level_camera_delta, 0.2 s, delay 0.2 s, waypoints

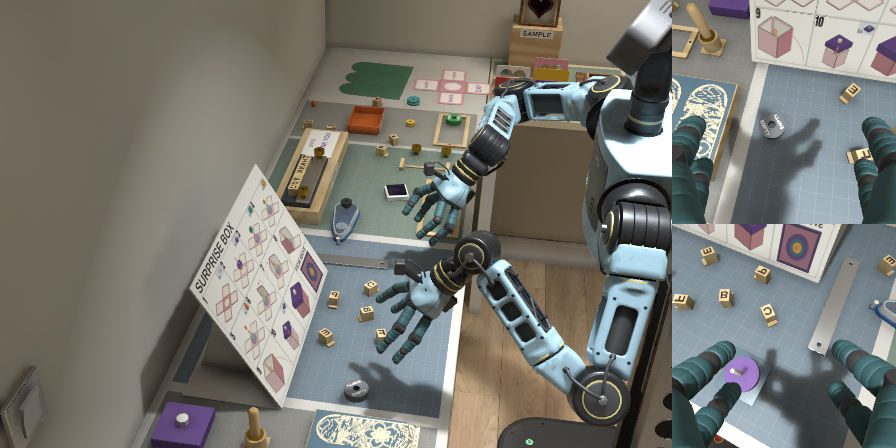R 175 1068 1536, -61 77 -16, -27 -1 96, 71, tips 19 -44 131, 19 43 131, -19 44 131, -19 -43 131. L 93 1056 1199, -64 77 2, 3 0 100, 112, tips 19 66 131, 19 -66 131, -19 -66 131, -19 66 131. Base. Camera 1208, 0 57 82, 100 0 0

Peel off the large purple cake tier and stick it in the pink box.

R499507448499485500501t500500500i500501500m500501500r500499500 L500500500500501500500 B500500500
